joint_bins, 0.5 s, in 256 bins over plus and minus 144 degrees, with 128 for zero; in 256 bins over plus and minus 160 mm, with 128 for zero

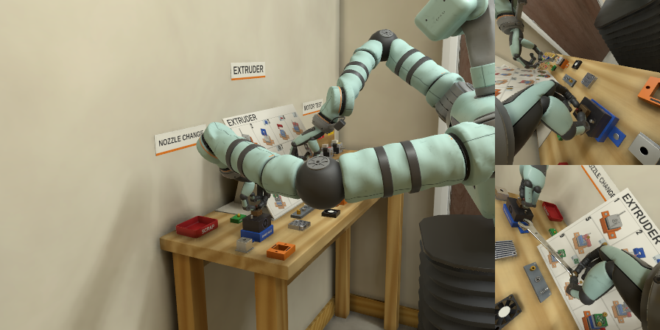R joints 138 66 -122 127 83 -59 109, 502 -136 123, -1 0 -100, 99 10 -1, 0, tips 15 29 91, 15 49 92, 5 29 64. L joints 84 34 -47 59 142 -115 -39, 581 78 65, -1 0 -100, 47 88 0, 5, tips 15 -27 91, 15 -52 92, 6 -37 61. Torso joints 164. Base. Camera 295 1050 404, 29 -93 -22, -96 -29 -4

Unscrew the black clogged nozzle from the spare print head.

128 128 128 128 128 128 128 0 128 128 128 128 128 128 128 128 128 132 124 126 119 135 116 122 15 128 128 128 128 128 128 127 128 128 128 128 128 128
